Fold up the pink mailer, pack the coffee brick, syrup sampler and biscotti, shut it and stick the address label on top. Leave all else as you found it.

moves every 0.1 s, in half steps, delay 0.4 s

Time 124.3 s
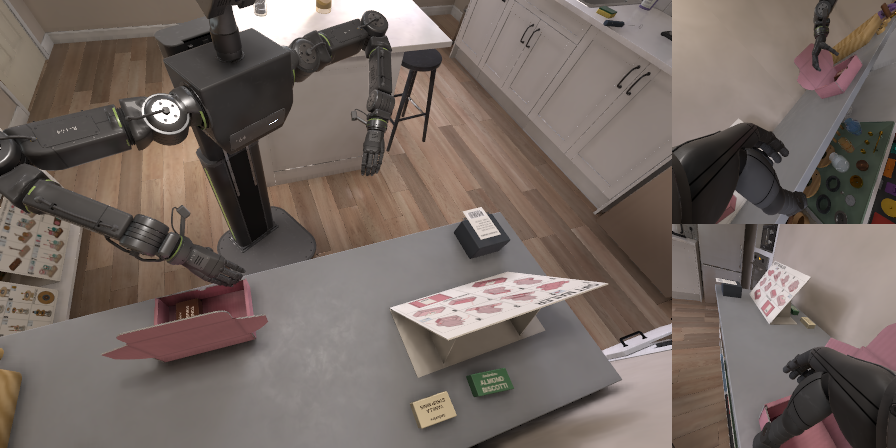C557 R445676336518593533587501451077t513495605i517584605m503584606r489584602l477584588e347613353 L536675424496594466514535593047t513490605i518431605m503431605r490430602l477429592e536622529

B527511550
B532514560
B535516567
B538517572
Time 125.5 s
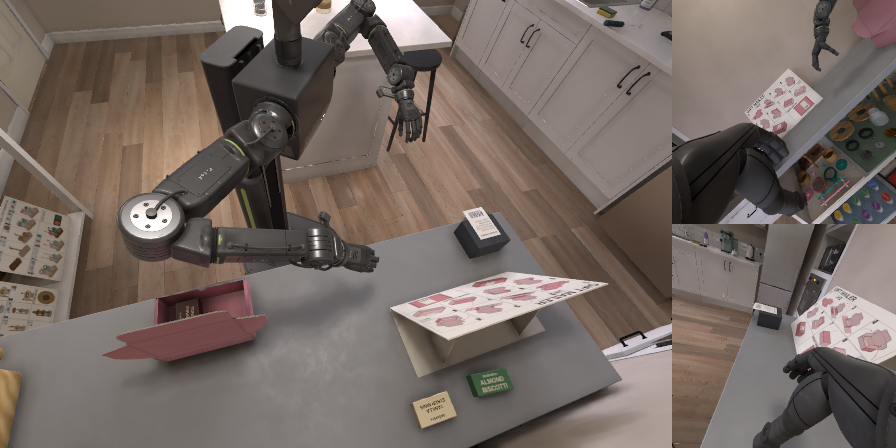C557 R529677347502593538600501494077t513495605i517584605m503584606r489584602l477584588e430613322 L573675465511594468473534590047t513490605i518431605m503431605r490430602l477429592e528622561

hold
R495500491500502500500 B500500500
R490504455500516500500
R487510414500532500500
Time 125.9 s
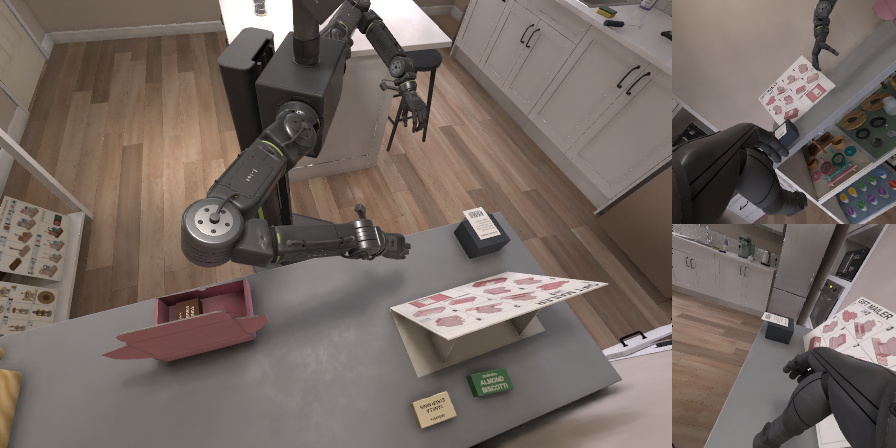C557 R547677355498593537600501503077t513495605i517584605m503584606r489584602l477584588e454612319 L579675477514594469464534587047t513490605i518431605m503431605r490430602l477429592e523621568

R480514382500544500500
R475516369499548498500
R480516366499548498500
R489520366497548499500
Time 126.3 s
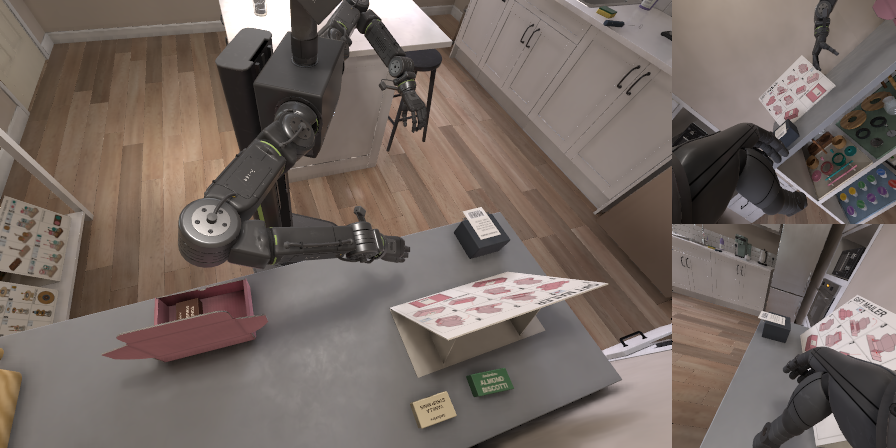C557 R546677351500593538600501499077t513495605i517584605m503584606r489584602l477584588e455612320 L578675476514594469464534587047t513490605i518431605m503431605r490430602l477429592e523622568

R502524368498546501500
R511526368498542501500
R521530370500538500500
R529534373497536499500
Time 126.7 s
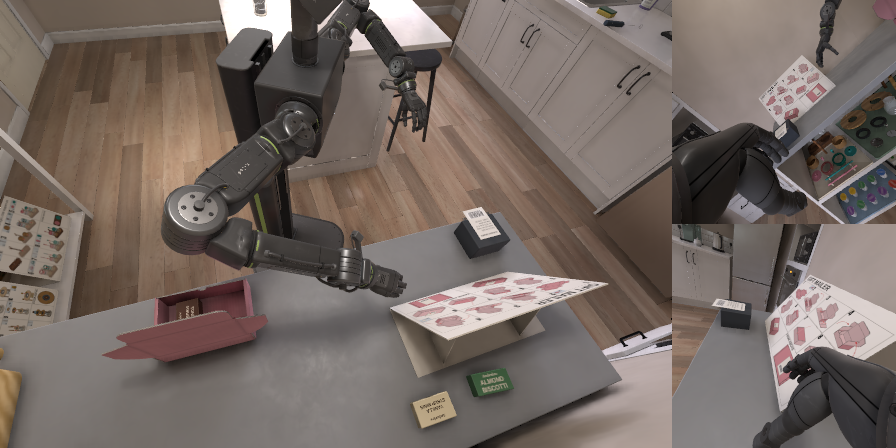C557 R543680329511592537596500472077t513495605i517584605m503584606r489584602l477584588e449608323 L578675476514594469464534587047t513490605i518431605m503431605r490430602l477429592e523622568

R536536373497536499500
R540536373497536499500
R544536376497538499500
R547536381497538499500
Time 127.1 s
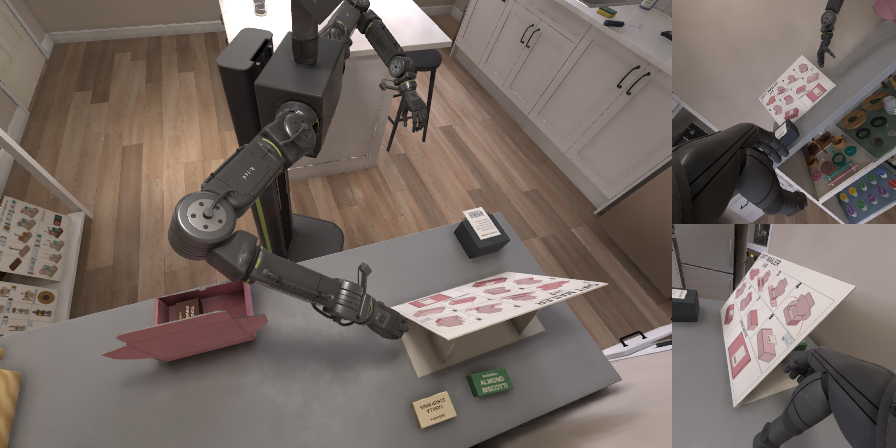C557 R545685306519592533586501449077t513495605i517584605m503584606r489584602l477584588e451610321 L579675476514594469464534587047t513490605i518431605m503431605r490430602l477429592e523622568

R548532396497542499500
R548528410498546501500
R552524421497550499500
R553524428497552499500
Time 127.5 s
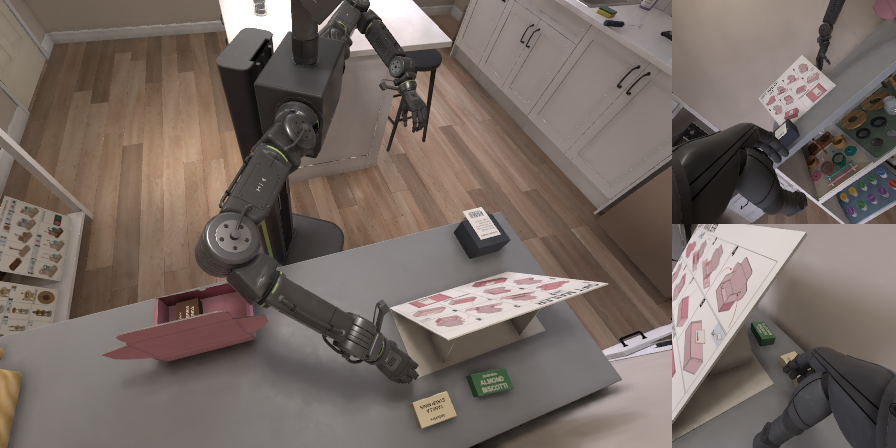C557 R552691285525592528574501432077t513495605i517584605m503584606r489584602l477584588e461617317 L579675476514594469464534587047t513490605i518431605m503431605r490430602l477429592e523622568

R556524430497552499500
R554522434497548499500
R540516455497534499500
hold
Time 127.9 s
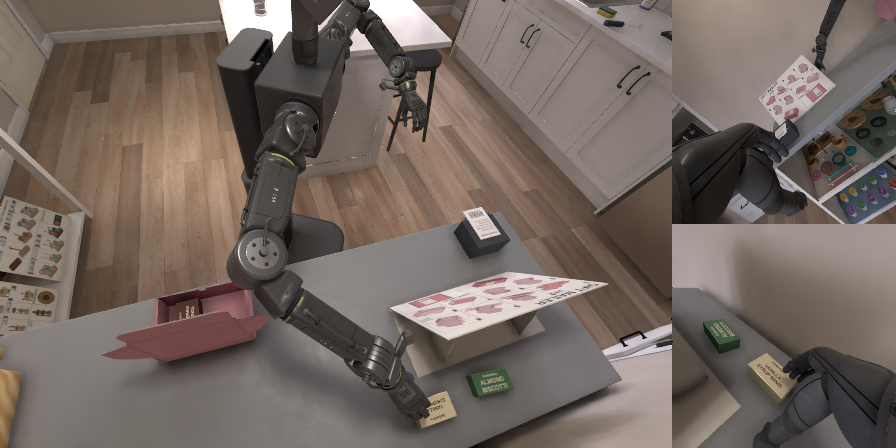C557 R560696269532593521554501416077t513495605i517584605m503584606r489584602l477584588e472626315 L579675476514594469464534587047t513490605i518431605m503431605r490430602l477429592e523622568

hold
hold
hold
R500498500
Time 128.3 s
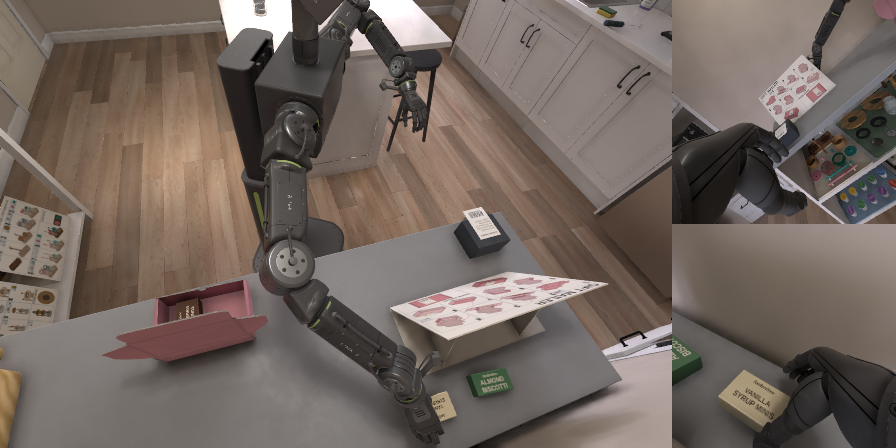C557 R568700258536593513532501405077t513495605i517584605m503584606r489584602l477584588e485635315 L579675476514594469464534587047t513490605i518431605m503431605r490430602l477429592e523622568

hold
hold
hold
hold
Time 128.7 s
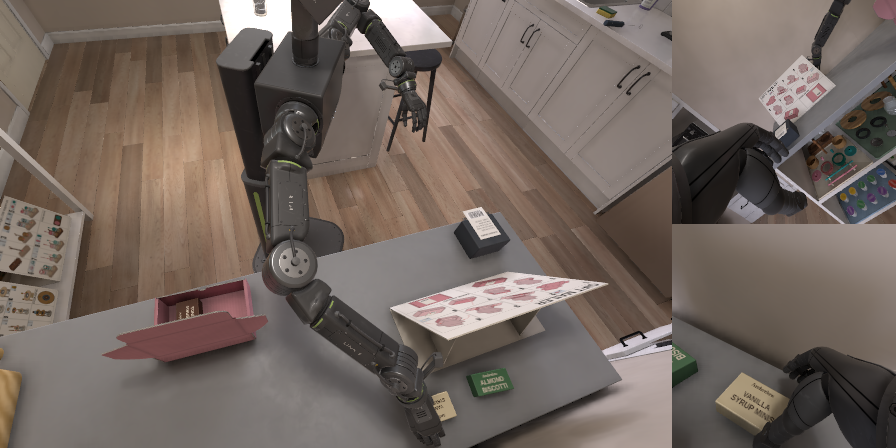C557 R569700258536593511530500405077t513495605i517584605m503584606r489584602l477584588e486636316 L578675476514594469464534587047t513490605i518431605m503431605r490430602l477429592e523622568

R511514503500502500500
R523530506500504500500e536516508
R529544508
R526546507498504501500
R517546507
R510544506
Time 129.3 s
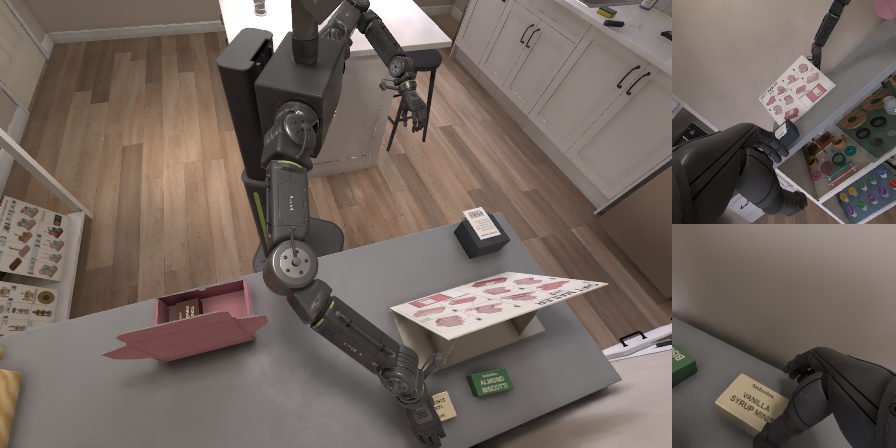C557 R569700258536593511530500405077t513495605i517584605m503584606r489584602l477584588e487636316 L578675476514594469464534587047t513490605i518431605m503431605r490430602l477429592e523622568

R505530504
hold
hold
Rt500502500i500497500m500498500r500497500l500499501
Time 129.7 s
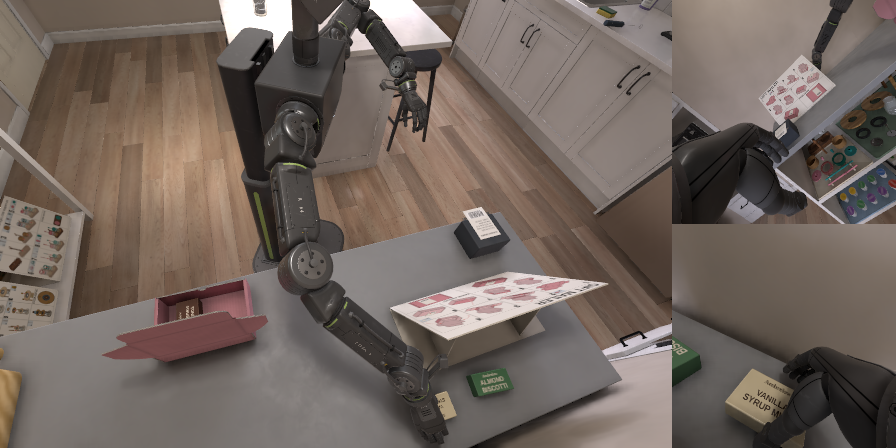C557 R574708259536593510528500404077t513495605i517584605m503584606r489584602l477584588e494640318 L579675476514594469464534587047t513490605i518431605m503431605r490430602l477429592e523621568

Rt500508500i500491500m500493500r500491500l500495503
Rt500511500i500488500m500489500r500488500l500491504
Rt500510500i500488500m500489500r500488500l500489503
Rt500509500i500488500m500489500r500488500l500490502
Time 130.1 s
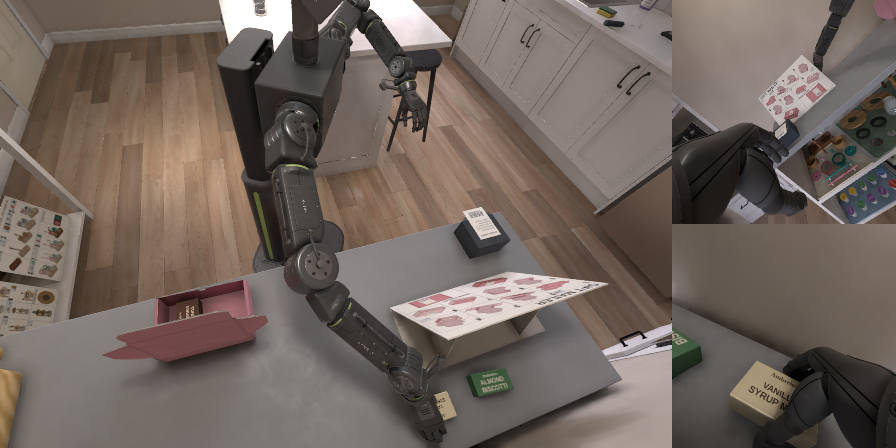C557 R575712259536593510528500404077t513495605i517584605m503584606r489584602l477584588e497643319 L579675476514594469464534587047t513490605i518431605m503431605r490430602l477429592e523621568

Rt500498500i500495500m500490500r500495500
Ri501501500m500495500r501500500l500495500
Rt500504500i500499500m500500499r500499500l500495500
Rt500519499i500493499m500499499r500498500
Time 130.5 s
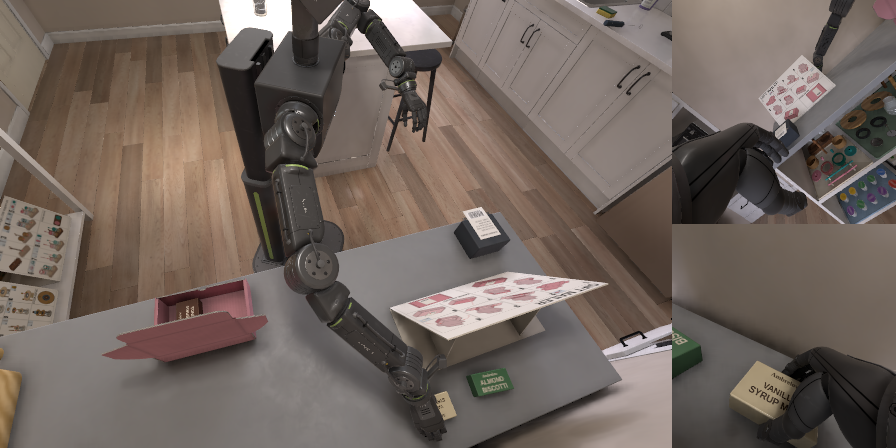C557 R575712259536593510528500404056t513504605i517572605m503574606r489573602l477576591e497643319 L579675476514594469464534587047t513490605i518431605m503431605r490430602l477429592e523621568

Rt501529496i500487498m501496498r500497500l500498500
Rt501529496i500486498m501493499r500496500
Rt501529495i500485498m501492499
Rt500528495i500484498
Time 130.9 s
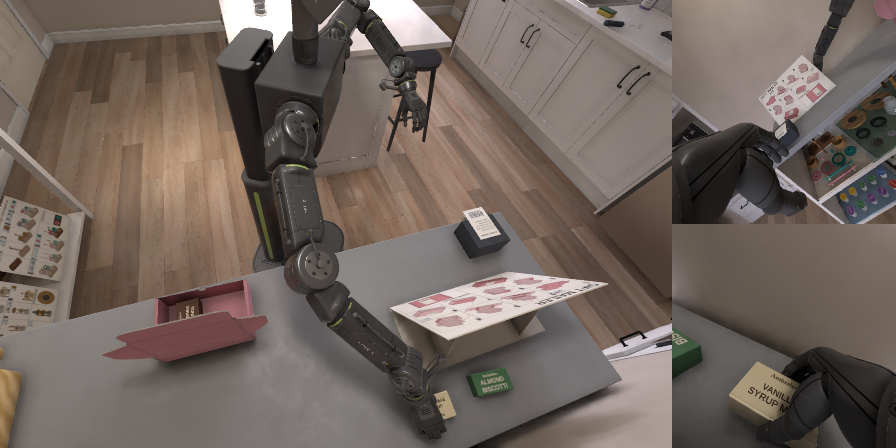C557 R575712259536593510528500404054t513502605i518570605m503568606r490569602l477567592e497643319 L579675476514594469464534587047t513490605i518431605m503431605r490430602l477429592e523621568

Rr500496499l501498500
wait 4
R499496503
hold
hold
hold
R488468502
R474442502500498500500
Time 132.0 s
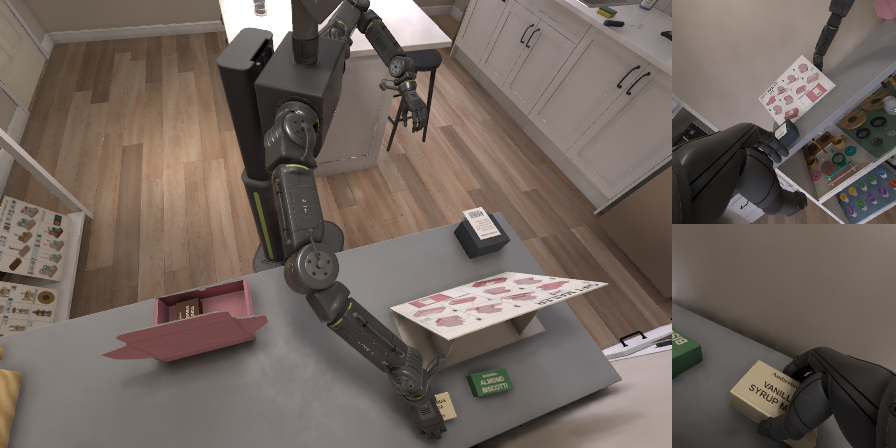C557 R575713259536593510528500404049t514506605i518568605m504568605r489568602l477567592e497643319 L579675476514594469464534587047t513490605i518431605m503431605r490430602l477429592e523621568

R446424505500490500500t499528495
R421422512502480499500
R400428520502472499500
R390432530502466499500
R392438544500468500500
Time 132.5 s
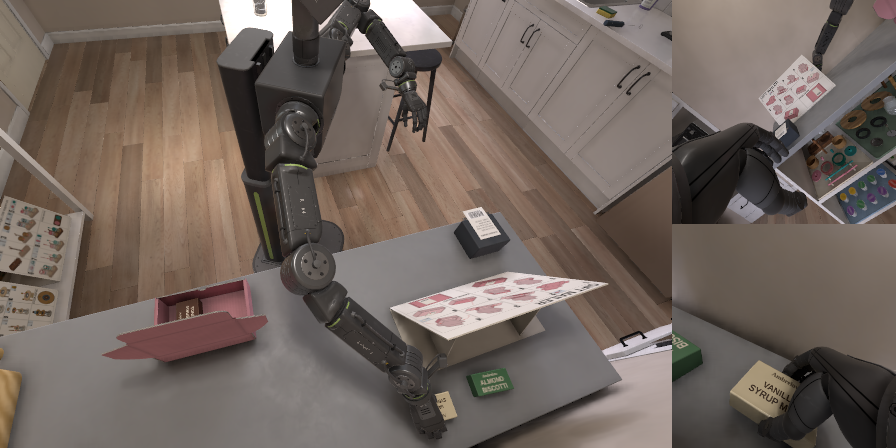C557 R574709259536593510528500404049t514506605i518568605m504568605r489568602l477567592e493640317 L579675476514594469464534587047t513490605i518431605m503431605r490430602l477429592e523621568

R400440559500472500500
R413444579e403424521
R424448598
R436454612503498501500
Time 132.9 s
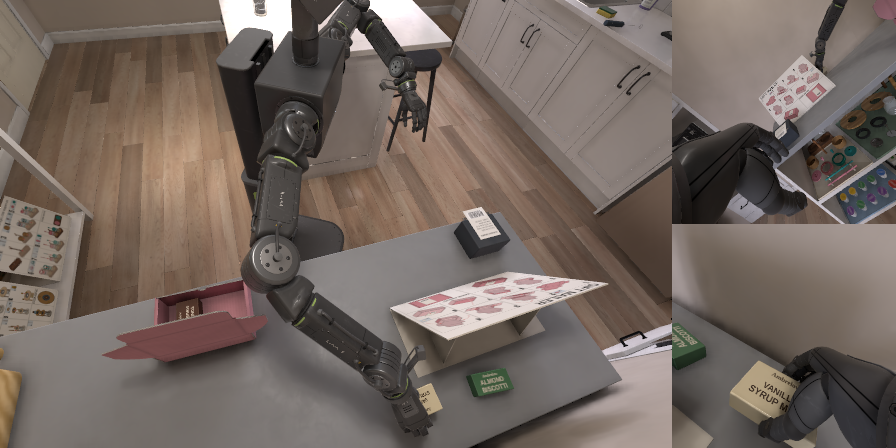C557 R559697262534593515540500409049t513506605i518568605m504568605r489568602l477567592e475628315 L578675476514594469464534587047t513490605i518431605m503431605r490430602l477429592e523621568

R445458621
R455466627503494501500
R464474631502488499500
R475486635502476499500
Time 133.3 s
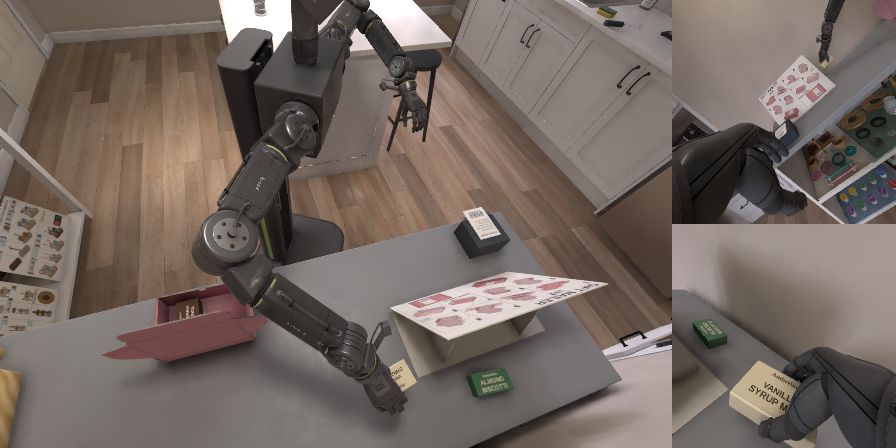C557 R544688274533593518551499414049t513506605i518568605m504568605r489568602l477567592e458615318 L579675476514594469464534587047t513490605i518431605m503431605r490430602l477429592e523622568

R485496636503466501500
R494502636503460501500
R497506630503460501500
R500504595502470499500
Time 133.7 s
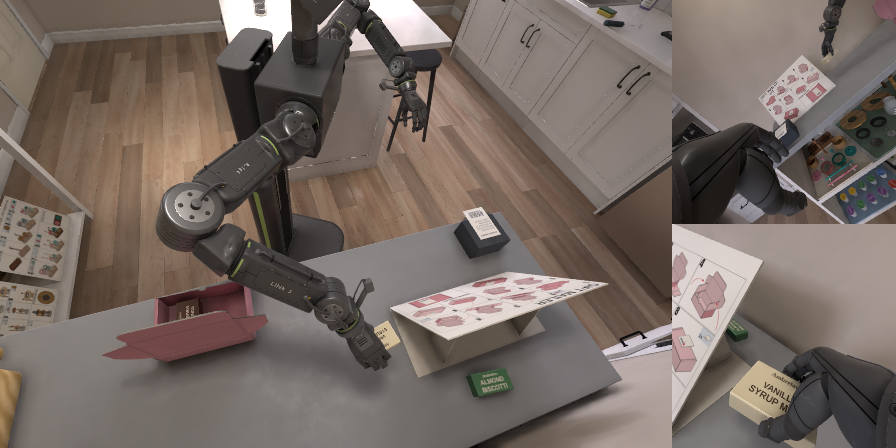C557 R536681294532593519553499415049t513506605i518568605m504568605r489568602l477567592e445607325 L579675476514594469464534587047t513490605i518431605m503431605r490430602l477429592e524622568

hold
R498500519
hold
hold
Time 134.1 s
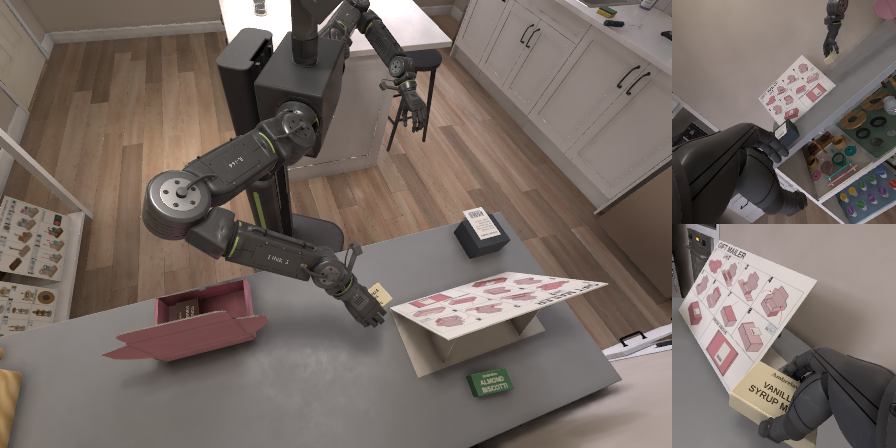C557 R535681317527593525568499427049t513506605i518568605m504568605r489568602l477567592e441605328 L578675476514594469464534587047t513490605i518431605m503431605r490430602l477429592e524622568

hold
hold
hold
R498500501t498529495m499493499r501496500
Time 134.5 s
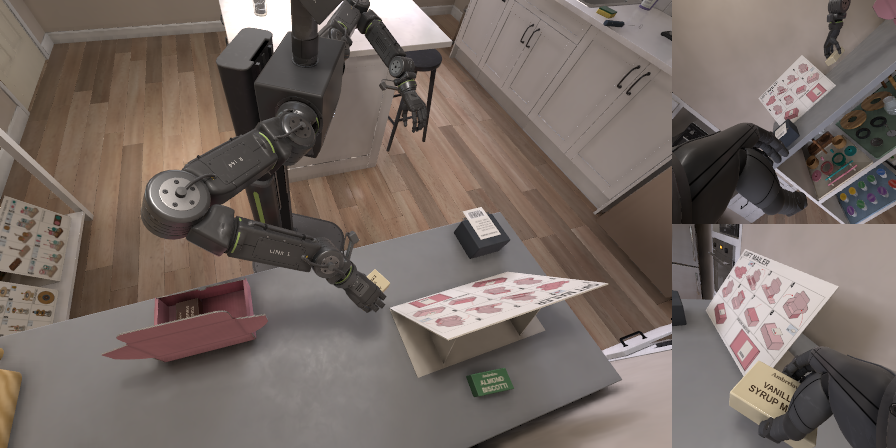C557 R535682323526593527574499432049t513506605i518568605m504568605r489568602l477567592e441605328 L578675476514594469464534587047t513490605i518431605m503431605r490430602l477429592e523622568

hold
hold
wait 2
B493501496
B481503490
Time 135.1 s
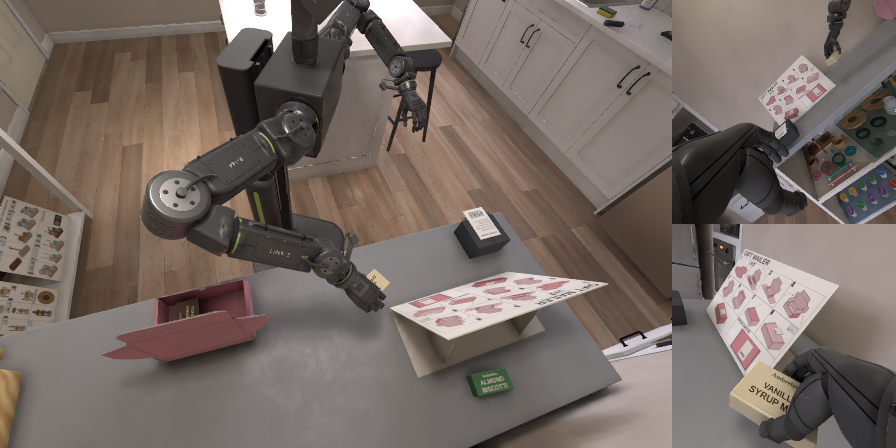C557 R535682323526593528574500432049t512506605i518568605m503568605r490568602l477567592e441605328 L579675476514594469464534587047t513490605i518431605m503431605r490430602l477429592e523622568

R492496502500500500500 B467505484
B455507478
B446509473
Rt500529495m501492499 B441510470
B440510469
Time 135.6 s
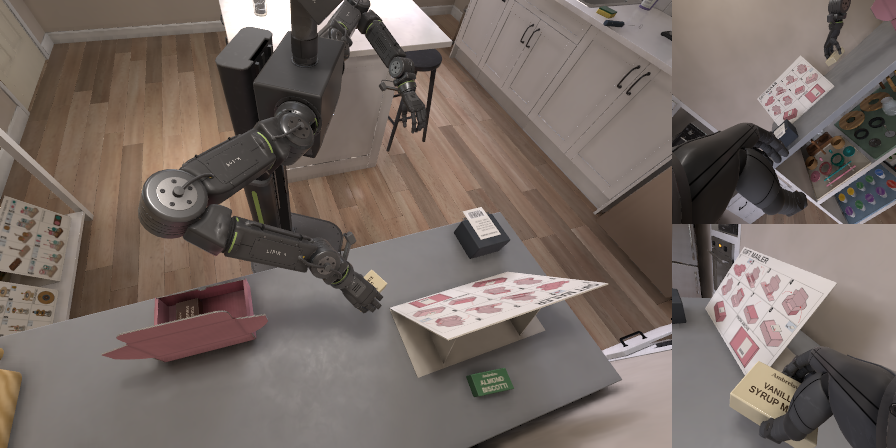C557 R531683323526593527573500431049t512506605i518568605m502568605r490568602l477567592e436605330 L577675476513594469465534587047t513490605i518431605m503431605r490430602l477429592e522622569

B441509470
B445509473
B453508477
B464506481
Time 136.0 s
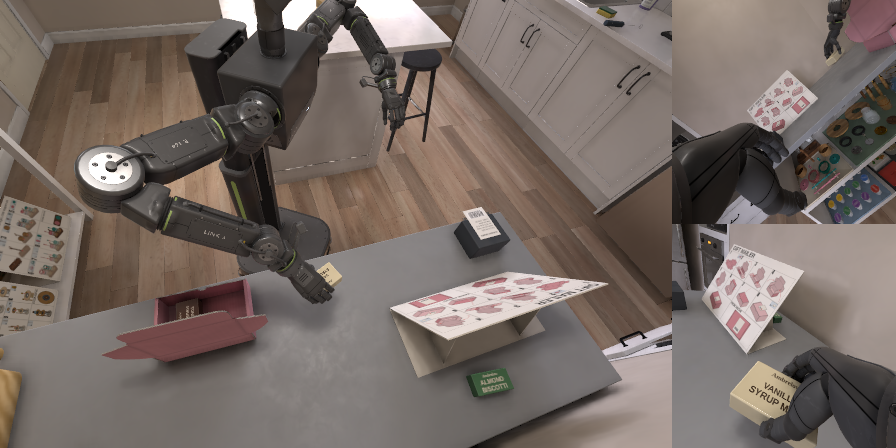C557 R499682328528593525567500426049t512506605i518568605m503568606r490568602l477567592e406604342 L556674477512594468472534590047t513490605i518431605m503431605r490430602l477429592e510621574

B477503488
hold
Rt501529495
hold
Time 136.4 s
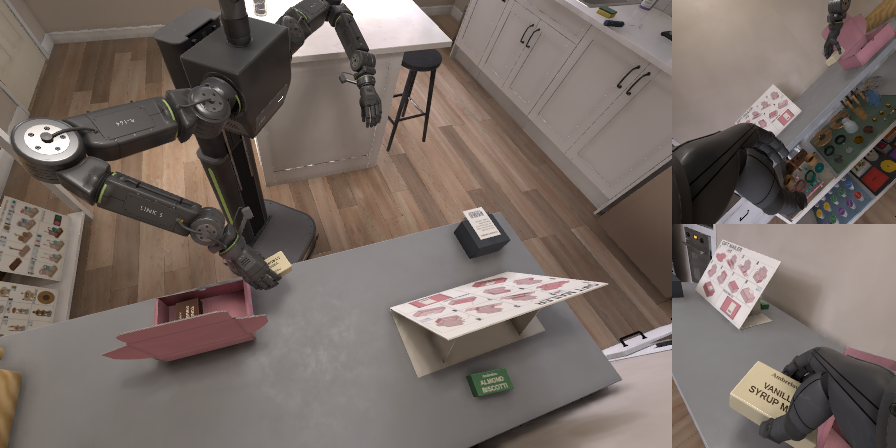C557 R467682336530593523561500421049t512506605i518568605m503568606r490568602l477567592e376605356 L536674479509594467479534592047t513490605i518431605m503431605r490430602l477429592e499622579

hold
hold
hold
hold
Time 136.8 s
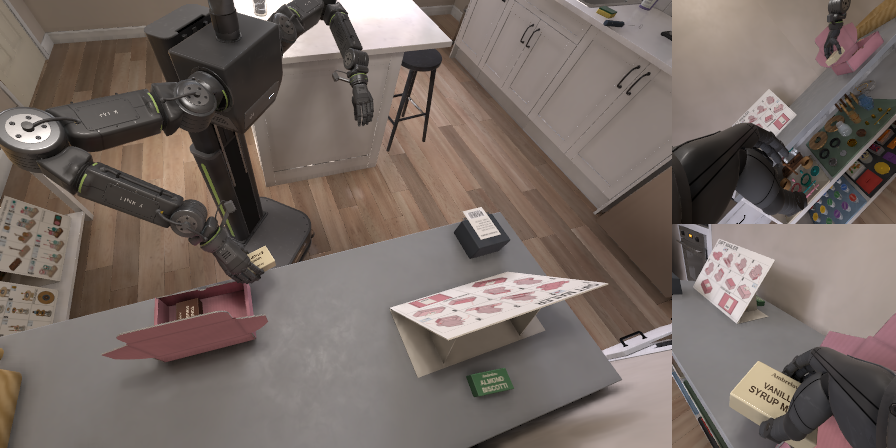C557 R460682338530593522559500419049t512506605i518568605m503568606r490568602l477567592e369605360 L532675480508594467481534592047t513490605i518431605m503431605r490430602l477429592e496622581

hold
R476502476500514500500
R452504451500528500500
R431504432500538500500
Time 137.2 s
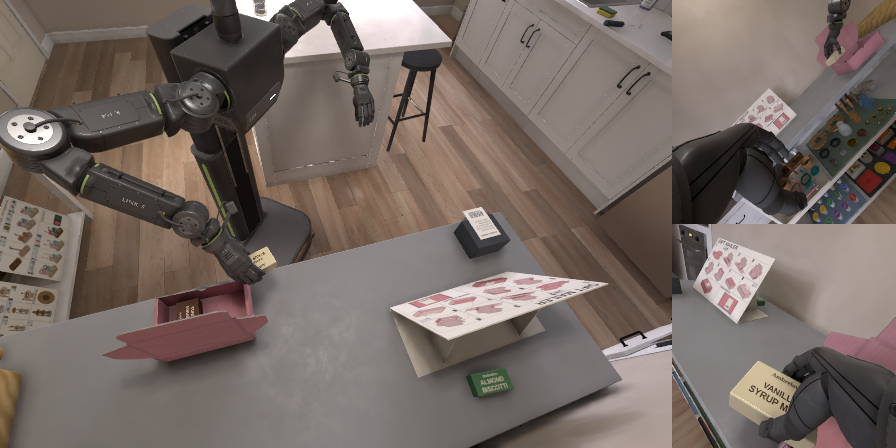C557 R460682338530593522559500420049t513506605i518568605m503568606r490568602l477567592e369605360 L532675480508594467481534592047t513490605i518431605m503431605r490430602l477429592e496622581

R427506428500542500500
R427508428500542500500
R430512430500540500500
R438516437498528501500
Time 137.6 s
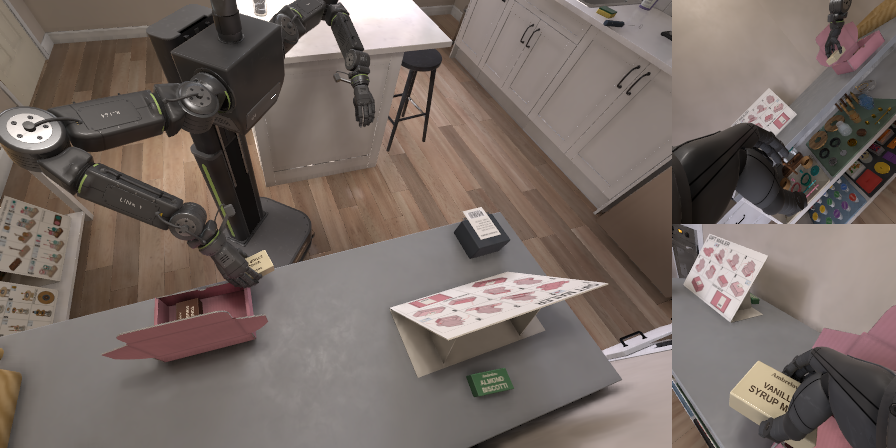C557 R457683335532593520554500416049t513506605i518568605m503568606r490568602l477567592e367605362 L533675480508594467481534592047t513490605i518431605m503431605r490430602l477429592e496622581

R450520447
R466516466
hold
hold
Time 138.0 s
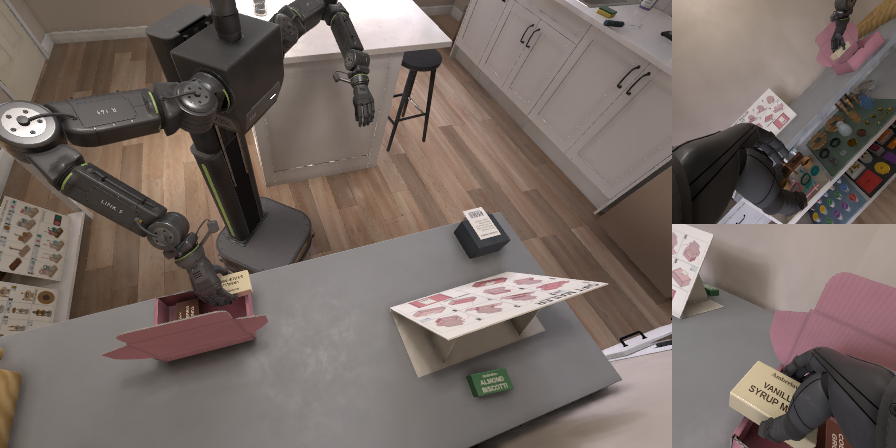C557 R445684322536592513532500405049t513506605i518568605m503568606r490568602l477567592e363605366 L532675480508594467481534592047t513490605i518431605m503431605r490430602l477429592e496622581

hold
hold
R500518487500496500500
R498538474500494500500
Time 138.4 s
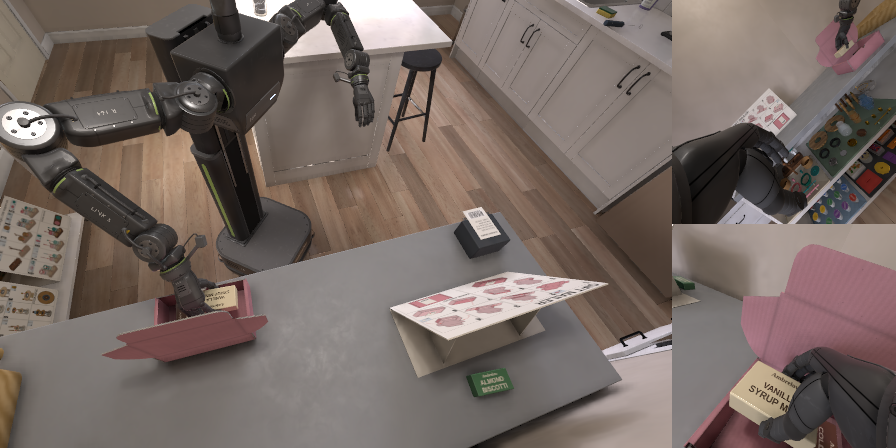C557 R438687315536593510526500403049t513506605i518568605m503568606r490568602l477567592e363606366 L532675480508594467481534592047t513490605i518431605m503431605r490430602l477429592e496622581

R498556470500492500500
R497564477
R497568486
R499568494
R499566498
